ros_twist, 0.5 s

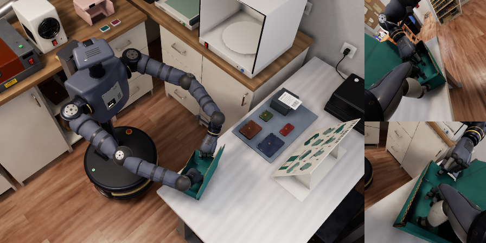R 677 -87 818, 0 0 -100, -8 100 0, 35, tips 15 12 124, 15 81 126, 6 43 74, -10 40 66, -22 39 59. L 657 65 858, 1 -3 -100, -15 99 -3, 2, tips 15 -42 124, 16 -73 125, 7 -45 64, -10 -43 57, -22 -42 52. Base. Camera 1077 -697 2418, -34 46 -82, 82 57 -1

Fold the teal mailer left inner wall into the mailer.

right_twist: {linear: {x: 0.000, y: 0.000, z: 0.000}, angular: {x: 0.00, y: 0.00, z: 0.00}}
right_gripper: {position: 0.036}
right_thumb: {thumb_x: 0.000, thumb_y: 0.000, thumb_z: 0.000}
right_index: {index_x: 0.000, index_y: 0.000, index_z: 0.000}
right_middle: {middle_x: 0.000, middle_y: 0.000, middle_z: 0.000}
right_ring: {ring_x: 0.000, ring_y: 0.000, ring_z: 0.000}
right_little: {little_x: 0.000, little_y: 0.000, little_z: 0.000}
left_twist: {linear: {x: 0.001, y: -0.010, z: -0.007}, angular: {x: 0.59, y: 0.08, z: -0.01}}
left_gripper: {position: 0.027}
left_thumb: {thumb_x: -0.002, thumb_y: 0.042, thumb_z: 0.003}
left_index: {index_x: -0.003, index_y: -0.017, index_z: 0.002}
left_middle: {middle_x: 0.000, middle_y: 0.002, middle_z: 0.014}
left_ring: {ring_x: -0.001, ring_y: 0.007, ring_z: 0.012}
left_little: {little_x: 0.001, little_y: 0.005, little_z: 0.013}
cmd_vel: {linear: {x: 0.000, y: 0.000}, angular: {z: 0.000}}
